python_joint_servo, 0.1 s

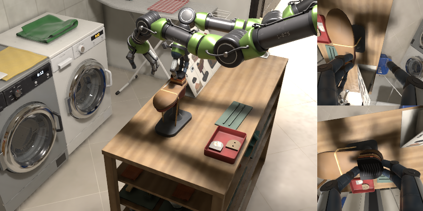R joints -13 42 54 39 -87 103, 688 -11 243, -1 0 -100, 2 -100 0, 47, tips 0 -31 144, 12 33 146, -12 33 146. L joints -7 50 47 4 -58 -166, 796 98 293, -5 -22 -97, 100 5 -6, 78, tips 0 48 146, 12 -47 147, -12 -47 147. Torso joints 845. Base. Camera 70 1201 1019, 42 -71 -57, -86 -51 -1
right.servo_j([-0.226, 0.727, 0.942, 0.681, -1.517, 1.793])
right.gripper.move(0.047)
right.move_thumb(0.000, -0.031, 0.144)
right.move_index(0.012, 0.033, 0.146)
right.move_middle(-0.012, 0.033, 0.146)
left.servo_j([-0.117, 0.872, 0.815, 0.077, -1.020, -2.901])
left.gripper.move(0.078)
left.move_thumb(0.000, 0.048, 0.146)
left.move_index(0.012, -0.047, 0.147)
left.move_middle(-0.012, -0.047, 0.147)
torso.move(0.845)
base.move(0.000, 0.000, 0.000)

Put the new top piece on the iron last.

right.servo_j([-0.225, 0.731, 0.914, 0.683, -1.499, 1.778])
right.gripper.move(0.032)
right.move_thumb(0.000, -0.004, 0.135)
right.move_index(0.012, 0.010, 0.140)
right.move_middle(-0.012, 0.010, 0.140)
left.servo_j([-0.117, 0.876, 0.807, 0.077, -1.017, -2.901])
